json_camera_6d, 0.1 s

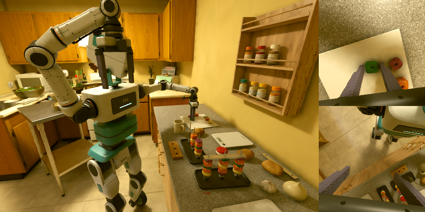R -163 -96 589, 2 94 33, 54 -29 79, 128. L 300 112 1313, 2 94 34, -5 -34 94, 46. Base. Camera 1487, -2 -94 -33
{"right": {"position": [-0.163, -0.096, 0.589], "rotation": [-0.841, -0.163, 0.515, 0.540, -0.293, 0.789], "gripper": 0.128}, "left": {"position": [0.300, 0.112, 1.313], "rotation": [-0.999, 0.037, -0.037, -0.047, -0.337, 0.940], "gripper": 0.046}, "base": [0.000, 0.000, 0.000]}

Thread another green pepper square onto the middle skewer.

{"right": {"position": [-0.163, -0.095, 0.589], "rotation": [-0.841, -0.163, 0.515, 0.540, -0.293, 0.789], "gripper": 0.128}, "left": {"position": [0.300, 0.113, 1.313], "rotation": [-0.999, 0.037, -0.036, -0.047, -0.336, 0.941], "gripper": 0.043}, "base": [0.000, 0.000, 0.000]}
